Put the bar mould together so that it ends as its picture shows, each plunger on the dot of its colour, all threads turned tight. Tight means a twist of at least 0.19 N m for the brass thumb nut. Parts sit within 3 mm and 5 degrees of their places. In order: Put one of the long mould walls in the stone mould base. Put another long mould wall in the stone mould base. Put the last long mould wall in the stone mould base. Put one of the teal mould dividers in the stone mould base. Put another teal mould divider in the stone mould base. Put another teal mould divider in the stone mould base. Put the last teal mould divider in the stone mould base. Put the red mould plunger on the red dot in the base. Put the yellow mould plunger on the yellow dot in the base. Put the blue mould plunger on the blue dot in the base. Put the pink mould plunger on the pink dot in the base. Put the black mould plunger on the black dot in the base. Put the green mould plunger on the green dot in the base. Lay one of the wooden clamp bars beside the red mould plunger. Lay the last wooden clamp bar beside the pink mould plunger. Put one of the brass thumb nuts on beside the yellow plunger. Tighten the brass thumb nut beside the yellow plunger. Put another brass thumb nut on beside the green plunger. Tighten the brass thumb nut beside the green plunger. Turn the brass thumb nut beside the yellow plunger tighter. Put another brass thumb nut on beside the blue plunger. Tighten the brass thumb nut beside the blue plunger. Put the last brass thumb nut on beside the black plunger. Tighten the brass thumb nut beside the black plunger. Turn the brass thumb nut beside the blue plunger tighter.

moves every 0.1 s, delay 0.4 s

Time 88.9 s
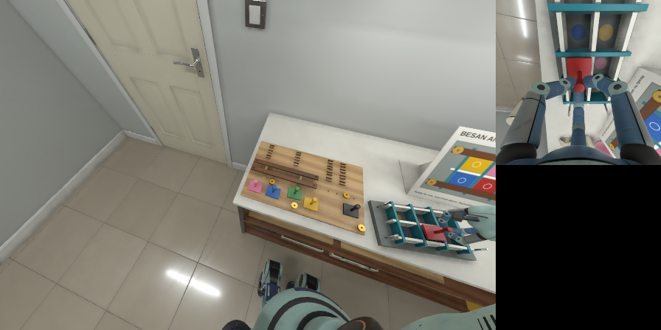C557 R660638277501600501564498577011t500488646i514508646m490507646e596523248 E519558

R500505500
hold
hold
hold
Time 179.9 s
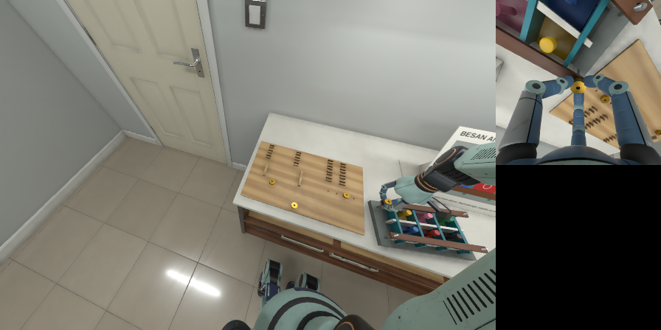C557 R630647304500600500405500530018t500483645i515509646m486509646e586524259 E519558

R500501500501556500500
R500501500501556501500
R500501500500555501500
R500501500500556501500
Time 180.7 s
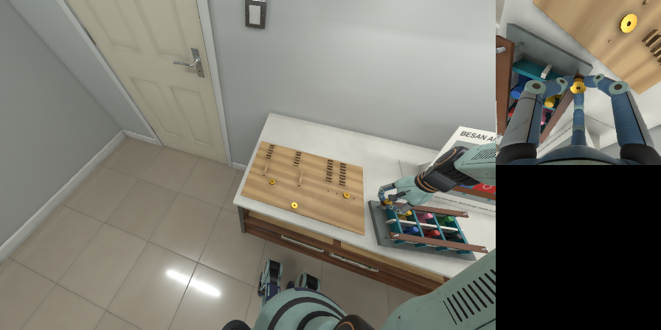C557 R630647304500600500539500592018t500484645i514509646m485510646e586524259 E519558

R500501499500555500500
R500501500500556501500i472487482m527483481
R500501499501556501500
R500501499501555500500
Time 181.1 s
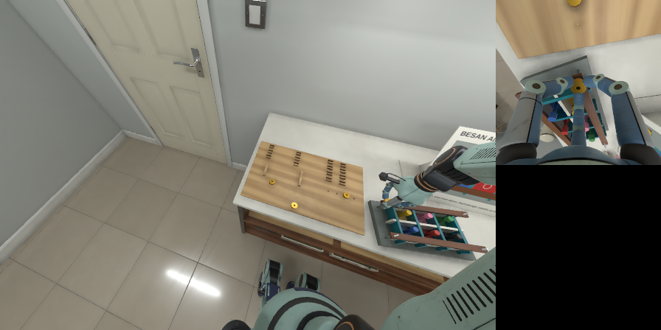C557 R630647304500600500594500534018t500484645i515509646m486510646e586524259 E519558

R500501499500556500500
R500501500500556500500
R500501500500555500500i475484482m525483482
R500500500501556500500
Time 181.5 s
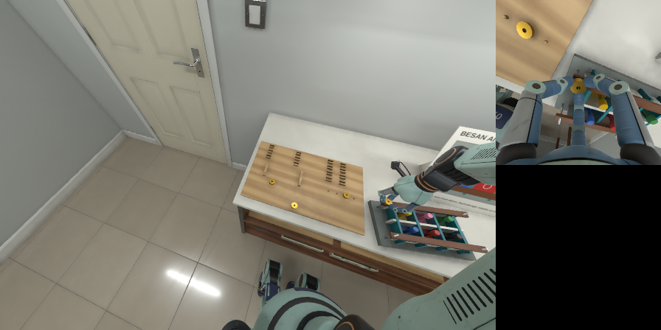C557 R630647304500600501588500453018t500484645i514510646m486510646e586524259 E519558

R500500500501555500500
R500501500500556501500i476483482
R500501500500552501500
R500500500500532500500
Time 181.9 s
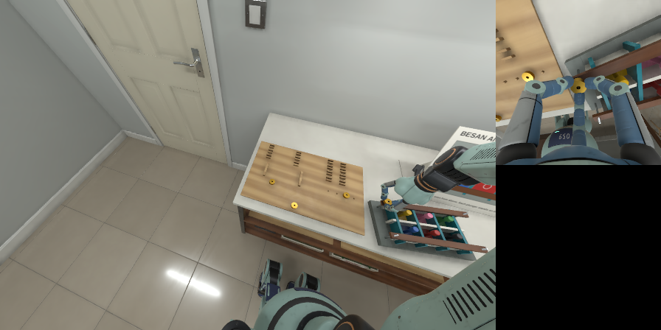C557 R630647304500600500524500403017t500483645i513512646m487510645e586524259 E519558

R500500500500512499500
Rt499521488i476482482
R500500500500500500500
Rt500516492i482486488m519486488
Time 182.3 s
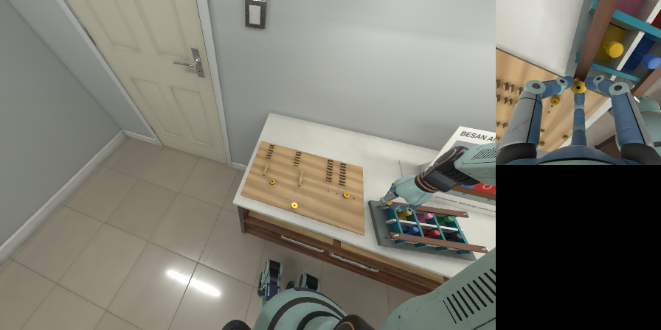C557 R630647304500600500450500413017t500483645i513511646m487510645e586524259 E519558

R500499500500498500500t500506498i493495497m507495497
R500497500500497500500t500499500i501501500m499501500
R501498500500497500500t500497500i502502500m498502500
R501499500500493500500t500496499i503502499m496503499
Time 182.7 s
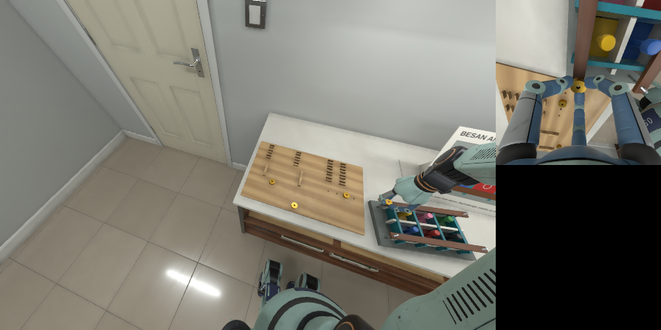C557 R630647304500600500446500416018t500483645i513511646m487510645e586524259 E519558

R500499500500473500500
R500499500500452500500t500499500i503501500
R500500500500444500500t500499501i504500501m497500501
R500500500499441500500t500498501i504500501m497500501
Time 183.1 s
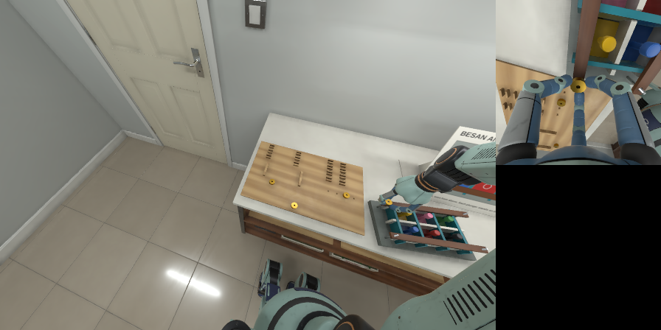C557 R630647304500600500452500412024t500479646i515513646m484512646e586524259 E519558

R500500500499440499500i503499501
R500500500500442500500t500498500
R500500500500441500500
R500500500500441500500i501500500m499500501
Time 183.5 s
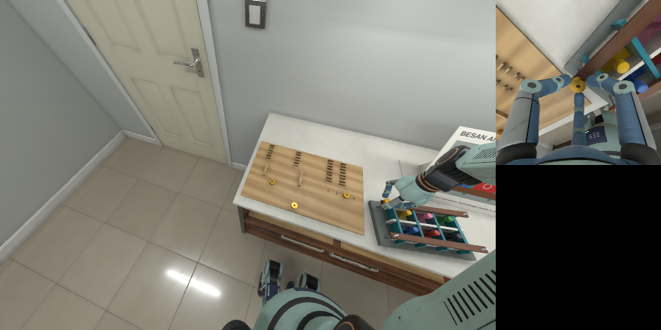C557 R630646304500600500529500404030t500477646i519513646m480512646e586524259 E519558

R500500500500441500500
R500500500499441500500m499500500
R500500500499440500500
R500500500500441500500
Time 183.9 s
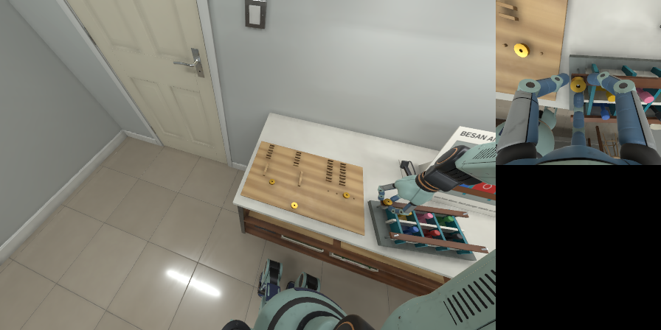C557 R630646304500600500592500462033t500475646i521512647m479513646e586524259 E519558

R500500500500442500500
R500500500500440499500
R500500500500441499500
R500500500499442500500
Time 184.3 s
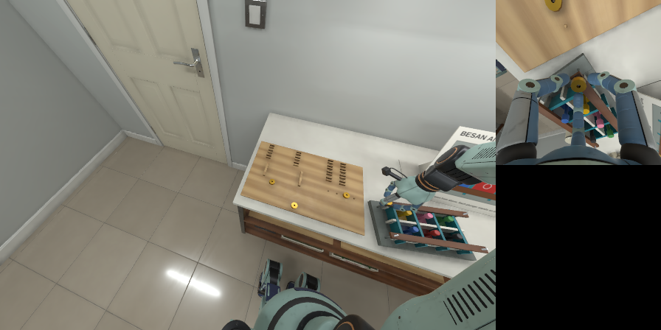C557 R630646304500600500588500547034t500475646i522513647m478513646e586524259 E519558

R500500500499441500500
R500500500499441500500
R500500500499441499500
R500500500500441499500
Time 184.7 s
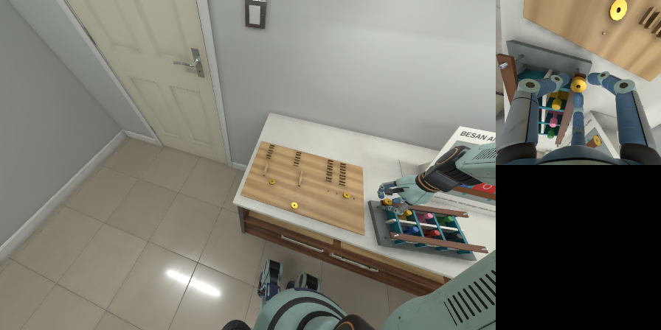C557 R630646304500600500519500598034t500475646i522513647m478513646e586524259 E519558

R500500500500441500500
R500500500499441500500
R500500500499440500500
R500500500500441500500
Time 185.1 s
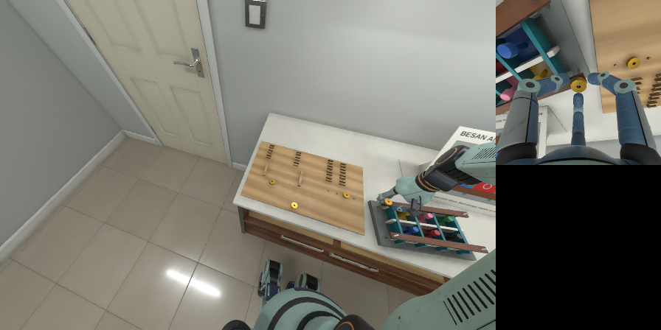C557 R630646304500600500436500577034t500475646i522513647m478513646e586524259 E519558

R500500500500440500500
R500500500500446499500
R500500500500465499500
R500500500500488500500
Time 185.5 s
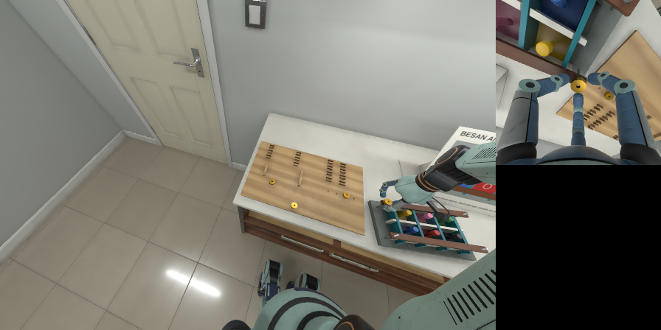C557 R630646304500600500400500498034t500475646i522513647m478513646e586524259 E519558

hold
hold
Rt500504501i495497500m504498500
hold
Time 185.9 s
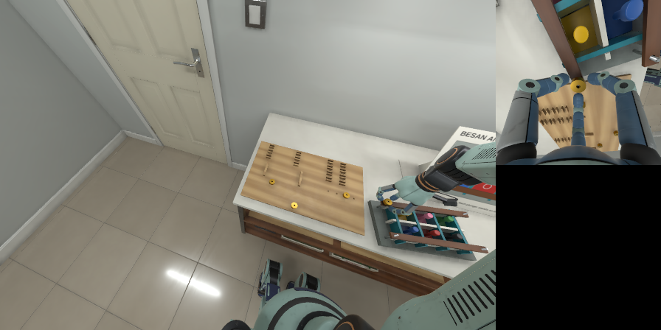C557 R630646304500600500414500448034t500475646i522513647m478513646e586524259 E519558

Rt500504500i495497500m504498500
Rt500506500i495497500m504497500
Ri495497500m504497500
Rt500500499i499499500m504497500
Rt500506497i493496496m506497497
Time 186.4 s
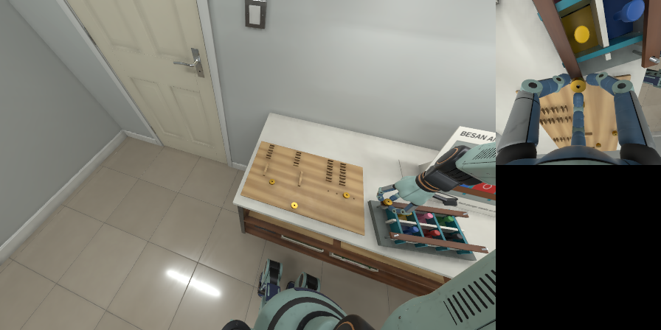C557 R630646304500600500414500449027t500479647i518510647m481511647e586524259 E519558

Rt500515493i482489489m517491490
Rt500519491i478487486m520489487
Ri479488487
R500500500500503500500t500517492
R500500500500523500500
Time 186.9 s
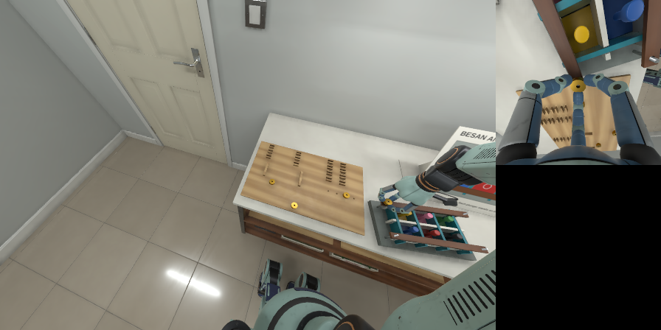C557 R630646304500600500414500449019t500482646i515508647m485509646e586524259 E519558

R499500500500544500500
R499500500500554500500i477489486m520486487
R500500500500556500500t500519490i474488483m522484485
R500500500501556500500t500521488i471487480m524483482
R500499500501556500500t500522487i470487479m525482481
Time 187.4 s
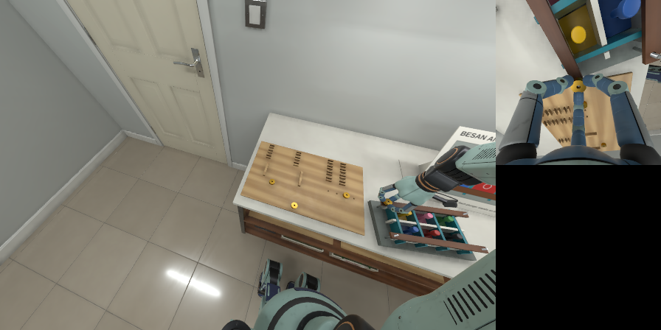C557 R630647304500600500405500469018t500483646i515507646m486510646e586524259 E519558

R500499500501556501500
R500500501501556501500
R500499501500556500500
R500499501500556500500
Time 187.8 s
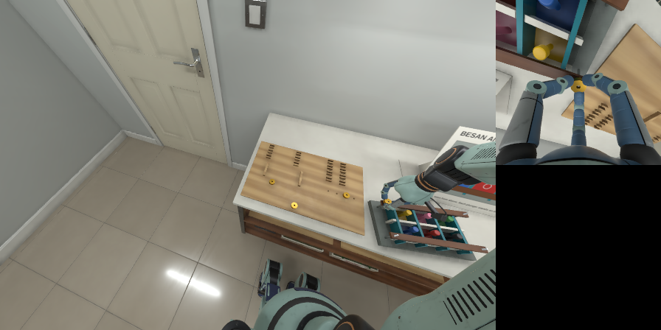C557 R630647304501600500413500550018t500483646i515506646m486510646e586524259 E519558

R500499500501555500500i470488480m525481481
R501499500501556500500
R501499500501556501500
R501499500501556501500
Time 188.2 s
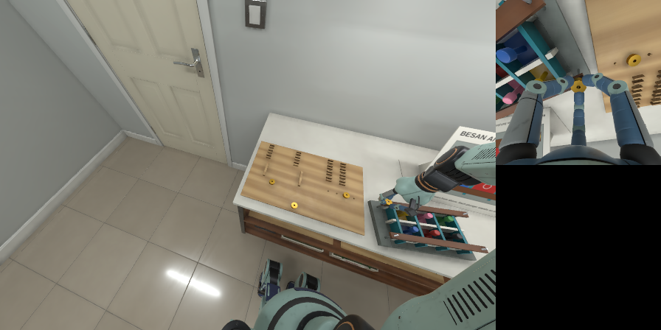C557 R630647304500600500478500598018t500484646i515507646m486510646e586524259 E519558

R501499500500556500500
R501499500500556500500i469489480
R501499500501555500500
R501499499501555500500
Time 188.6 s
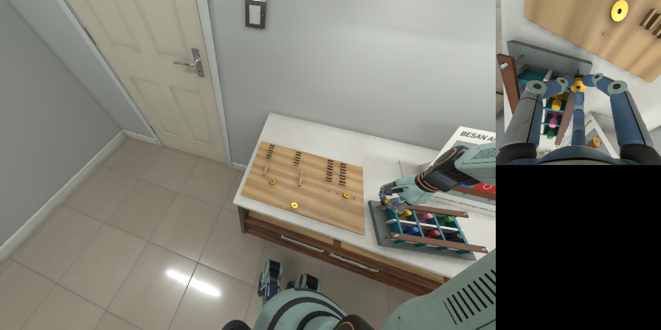C557 R630647304500600500557500582018t500484646i515507646m485510646e586524259 E519558

R501499499500556500500
R501499499500555500500
R500499499500555500500
R500499499501555500500
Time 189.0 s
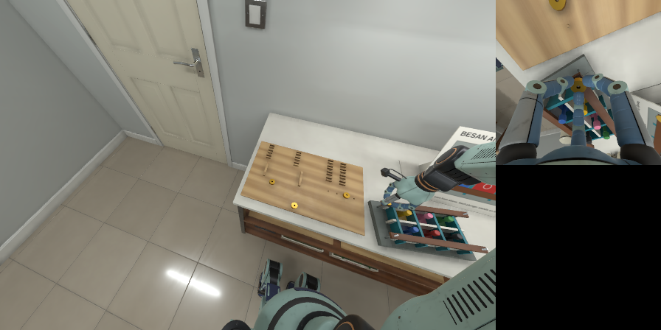C557 R630647304500600500599500512018t500484646i514508646m485509646e586524259 E519558

R500500499501557500500
R500499499500557500500
R500499499500556501500
R499500499501556500500
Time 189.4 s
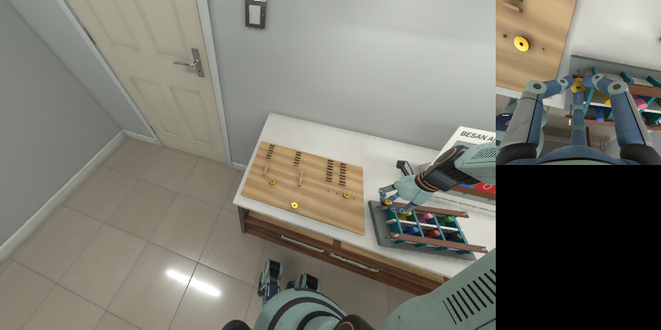C557 R630647304500600500576500435018t500484646i514508646m485509646e586524259 E519558

R499499499500556500500
R499499499500551500500
R499500499500533500500t500521488i470489480m526481480
R499499500
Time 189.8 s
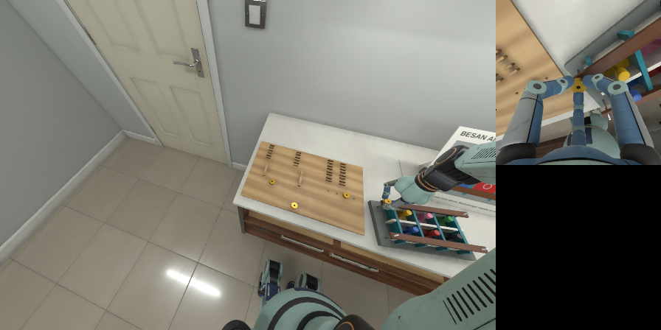C557 R630647304500600500502500400018t500484646i514508646m485509646e586524259 E519558

hold
R499499500500500500500
hold
Rt500516492i477490486m521486486
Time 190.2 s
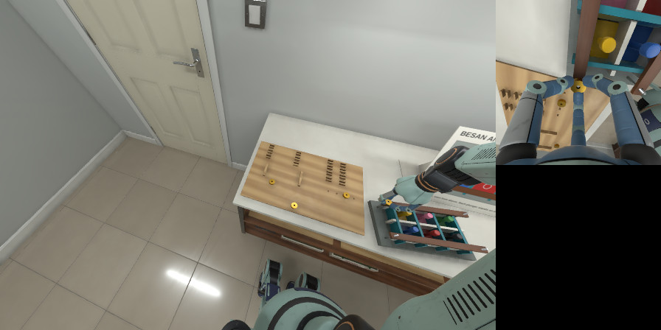C557 R630647304500600500445500416018t500483646i514508646m485509646e586524259 E519558

R499499500500498500500t500506497i491497496m508495496
R499499500500497500500t500499500i501501500m499500500
R499499500500496500500t500497500i503502500m498501500
R499500500500492500500t500496500i504502500m496502500
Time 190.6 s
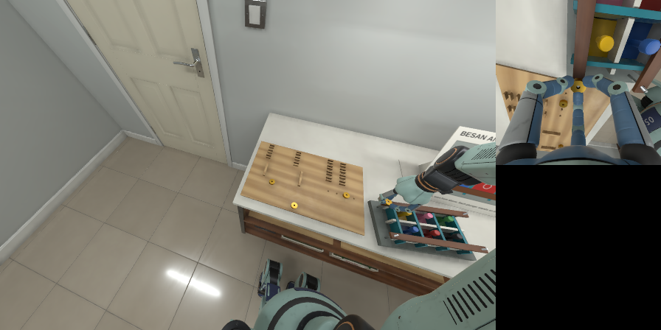C557 R630647304500600500445500417018t500483646i514508646m484509646e586524259 E519558

R500500500500473500500t500494500i506504500m495503500
R500500500499452500500i505503500m496502500
R500500500499442500500m498501500
R500500500500440500500
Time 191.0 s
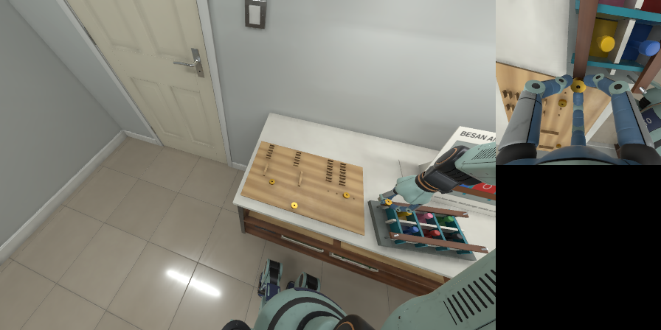C557 R630647304500600500449500414024t500480646i517510647m482510646e586524259 E519558

R500500500500441500500
R500500500500440500500
R500500500500440500500
R500500500499441500500
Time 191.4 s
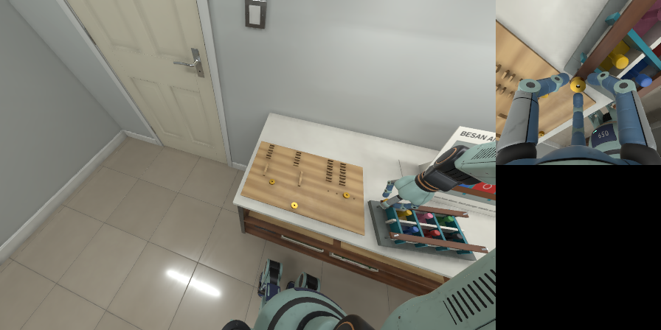C557 R630647304500600500516500401034t500475646i522513647m478512646e586524259 E519558

R500500500499442499500
R500500500500441500500
R500500500500441500500
R501500500500441500500
